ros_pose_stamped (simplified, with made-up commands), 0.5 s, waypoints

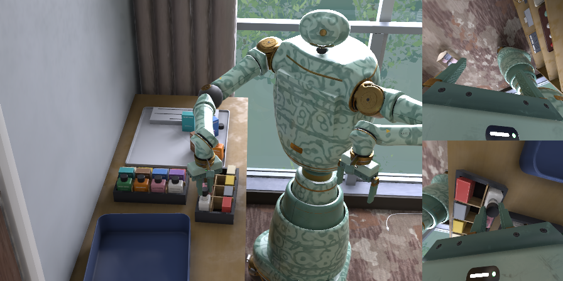R 571 -44 117, 0 0 -100, 97 -25 0, 26. L 284 358 217, 0 0 -100, 0 -100 0, 110. Base. Camera 1517 1092 1352, -53 -62 -57, -76 65 0
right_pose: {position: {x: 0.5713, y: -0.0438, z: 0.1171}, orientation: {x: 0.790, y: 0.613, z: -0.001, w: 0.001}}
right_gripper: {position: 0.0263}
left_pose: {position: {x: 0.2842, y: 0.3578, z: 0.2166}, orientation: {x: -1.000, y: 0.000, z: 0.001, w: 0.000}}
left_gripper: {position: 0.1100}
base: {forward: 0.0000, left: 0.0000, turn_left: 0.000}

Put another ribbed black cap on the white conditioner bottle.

right_pose: {position: {x: 0.5723, y: -0.0432, z: 0.1145}, orientation: {x: 0.790, y: 0.613, z: -0.001, w: 0.002}}
right_gripper: {position: 0.0213}
left_pose: {position: {x: 0.2842, y: 0.3577, z: 0.2168}, orientation: {x: -1.000, y: 0.000, z: 0.000, w: 0.000}}
base: {forward: 0.0000, left: -0.0001, turn_left: 0.000}
